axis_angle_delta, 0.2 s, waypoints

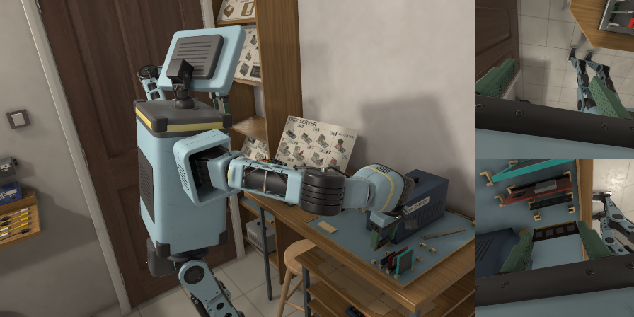R 448 -472 85, -1 17 -98, -100 -10 0, 67. L 312 410 348, 0 0 -100, 0 -100 0, 110. Base. Camera -279 -1134 791, 36 85 -39, 90 -43 -12

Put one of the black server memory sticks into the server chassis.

right position: 0.1 3.0 0.7; rotation: -0.37 -0.81 -0.46 0.1; gripper: 5.7
left position: 0.0 0.0 0.0
base: 0.0 0.0 0.0
